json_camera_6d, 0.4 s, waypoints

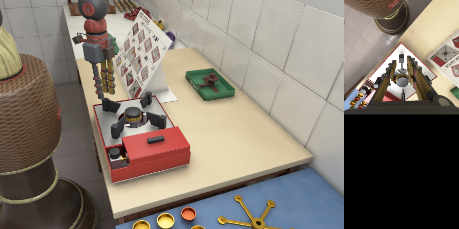R -230 -81 935, -3 81 58, 40 -52 75, 32. Base. Camera 632, 5 -81 -58
{"arm": {"position": [-0.230, -0.081, 0.935], "rotation": [-0.916, -0.253, 0.310, 0.399, -0.523, 0.753], "gripper": 0.032}, "base": [0.000, 0.000, 0.000]}

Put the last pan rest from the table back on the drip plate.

{"arm": {"position": [-0.227, -0.144, 0.890], "rotation": [-0.916, -0.256, 0.308, 0.400, -0.523, 0.753], "gripper": 0.060}, "base": [0.000, 0.000, 0.000]}
